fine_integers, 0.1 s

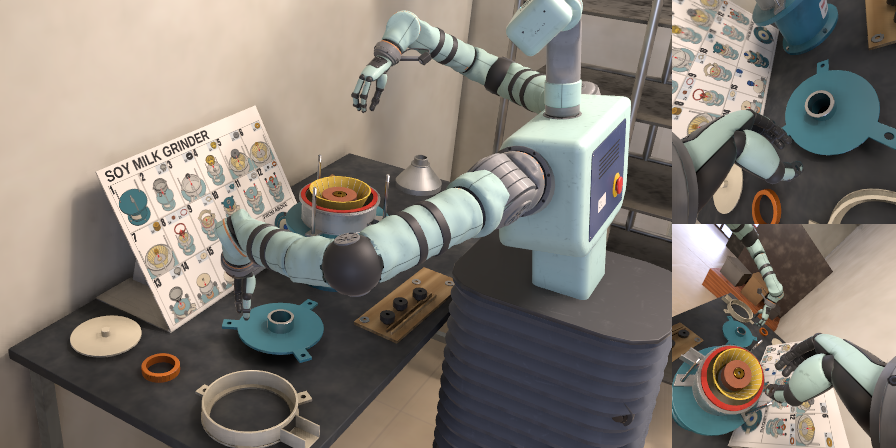R 517 -100 386, 4 17 -99, 17 97 17, 22, tips 13 22 104, 18 57 106, 3 56 105. L 478 400 117, -18 17 -97, -68 69 24, 28, tips 13 -20 104, 17 -59 105, 3 -63 105. Base. Camera -315 1410 978, 45 -76 -46, -85 -53 5
51718,-10034,38583,2716,30967,2659,2219,1252,2165,10435,1779,5656,10557,329,5632,10515,47824,40008,11750,11406,-27995,-3440,2833,1299,-1997,10390,1734,-5915,10487,340,-6265,10506,0,0,0

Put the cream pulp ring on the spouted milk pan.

51710,-10046,38591,2717,30969,2656,2236,1311,2120,10433,1782,5660,10556,331,5609,10514,45079,43489,8091,11211,-27475,-4743,3503,1265,-1580,10443,1735,-6354,10574,344,-6278,10531,7,17,0
